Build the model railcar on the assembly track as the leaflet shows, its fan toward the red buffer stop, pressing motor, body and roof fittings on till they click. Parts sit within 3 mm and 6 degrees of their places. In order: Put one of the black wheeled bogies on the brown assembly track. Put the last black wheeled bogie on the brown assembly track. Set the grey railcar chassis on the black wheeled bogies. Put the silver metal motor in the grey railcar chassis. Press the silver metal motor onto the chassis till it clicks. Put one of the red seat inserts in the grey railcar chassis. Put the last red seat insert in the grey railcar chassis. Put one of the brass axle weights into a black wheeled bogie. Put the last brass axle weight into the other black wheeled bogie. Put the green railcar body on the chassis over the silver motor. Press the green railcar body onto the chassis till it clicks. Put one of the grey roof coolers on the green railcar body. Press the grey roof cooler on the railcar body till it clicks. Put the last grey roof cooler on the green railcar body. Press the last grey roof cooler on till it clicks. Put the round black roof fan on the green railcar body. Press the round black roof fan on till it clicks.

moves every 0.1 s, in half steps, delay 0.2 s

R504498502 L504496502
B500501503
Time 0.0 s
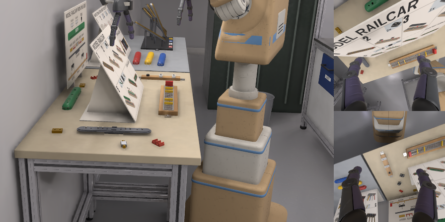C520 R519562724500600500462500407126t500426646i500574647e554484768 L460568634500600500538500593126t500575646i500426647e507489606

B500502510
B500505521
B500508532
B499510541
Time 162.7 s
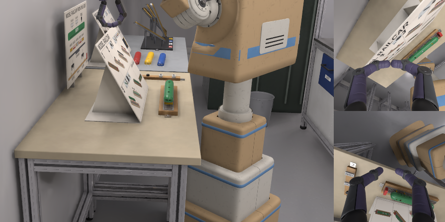C520 R541606704500600500533500406028t500477646i500521646e566513744 L448558631499600502570499571000t500511628i500494629e464483576

L422562457497486502500t500501503
L442584459498490501500i500495503
L461602460
L476608463498498501500e457570478
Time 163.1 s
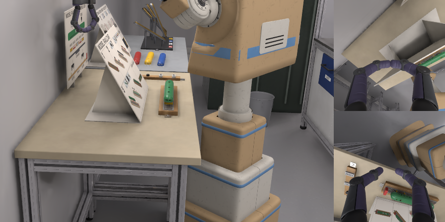C520 R541606704500600500533500406028t500477646i500521646e566513744 L428565622500600501558499581000t500509629i500495630e460488576

L487612467t500493494i500513490e459580477
L494608469t500485488i500524480e465580479
L499594476t500482484i500528473e474570483
L499574483t500486490i500522482e481556489
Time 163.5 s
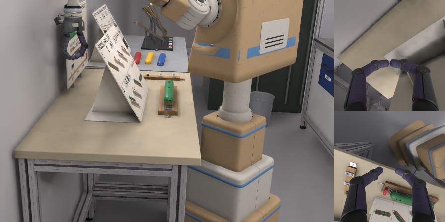C520 R541605703500600500533500406028t500477646i500521646e566513744 L421587614500600500556500583000t500508629i500494629e451502572

L501550489t500490493i500517487e488540494
L502530493t500494495i500512491e492530499
L502512496t500498498i500506496
Lt500502500i500500499
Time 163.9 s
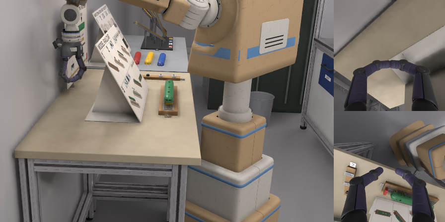C520 R541606703500600500533500406028t500477646i500521646e566513744 L420604610500600500556500583000t500507627i500496628e447514568

Lt500505502i500495502
Li500495502
hold
Lt500493496i500510493
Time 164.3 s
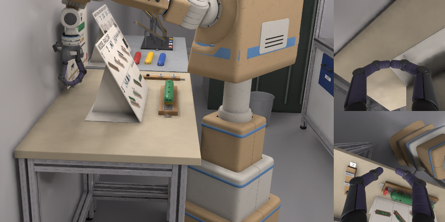C520 R541605703500600500533500406028t500477646i500521646e566513744 L420606610500600500556500583000t500510628i500495628e447516568

L504496502t500484489i500523482
Lt500480485i500527475
L504496502t500485489i500522481
Lt500489493i500518486
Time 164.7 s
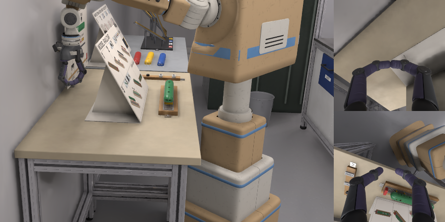C520 R541605703500600500533500406028t500477646i500521646e566513744 L420606610500600500556500583000t500508626i500496626e447516568

Lt500493495i500513490
Lt500497498i500508495
Lt500501500i500502498 B500500503
Lt500505502i500496502 B498501513
L504496499t500505503i500494503 B495502527
Lt500504502 B493503541
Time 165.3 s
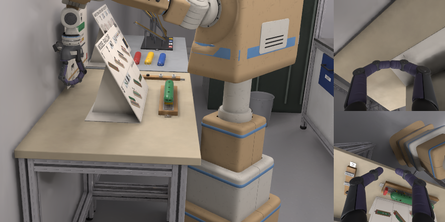C520 R540606703500600500533500406028t500477646i500521646e566513744 L420606610500600500556500583000t500508626i500496627e447516567

Lt500493496i500509494 B491504554
Lt500484488i500523482 B489505564
Lt500480485i500528475 B488505572
Lt500485490i500522482 B487505575
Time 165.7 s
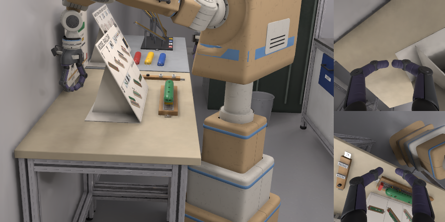C520 R534605697500600500543500410028t500477646i500521646e555513741 L425606591500600500546500589002t500512628i500493628e456516552

Lt500489493i500517487 B487505574
Lt500493496i500513491 B488505572
Lt500497498i500508495 B489505565
Lt500501500i500502498 B491504556
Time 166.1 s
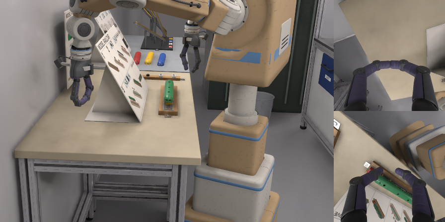C520 R523605684500600500561500421028t500477646i500521646e534513731 L439606557500600500526500597000t500507626i500496627e479516525

Lt500505502i500496502 B493503544
Lt500506503i500494503 B495503531
Lt500504502 B497502515
Lt500496498i500505497
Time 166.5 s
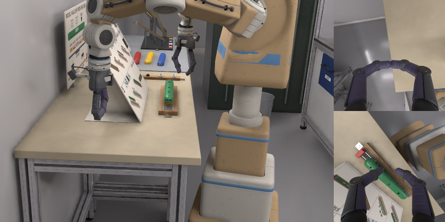C520 R517605672500600500574500433028t500477646i500521646e520513720 L456606532500600500510500600000t500510627i500496627e500516508

Lt500485490i500519485
Lt500479484i500528474
Lt500484488i500523480
Lt500489492i500519485
